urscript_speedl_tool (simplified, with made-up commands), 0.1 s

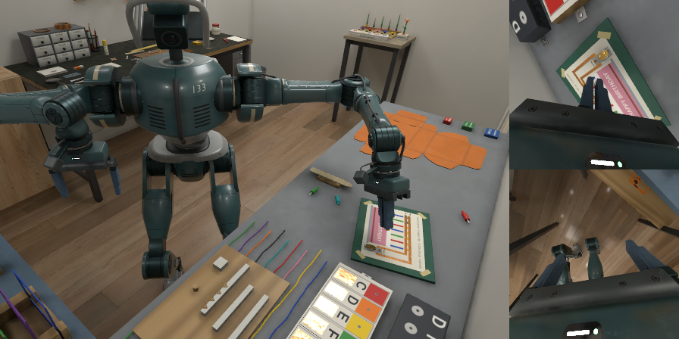R -375 503 621, 0 100 0, -99 0 -14, 110. L 342 566 597, 12 91 -40, -28 42 86, 5. Base. Camera 635, 2 57 82, 100 -3 0

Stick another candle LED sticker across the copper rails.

right: speedl(in_tool([0.000, 0.000, 0.000, 0.00, 0.00, 0.00]), a=5)
right: rq_move(0)
left: speedl(in_tool([-0.215, 0.015, 0.005, -0.30, 0.13, 0.29]), a=5)
left: rq_move(238)
set_base([0.000, 0.000, 0.00])
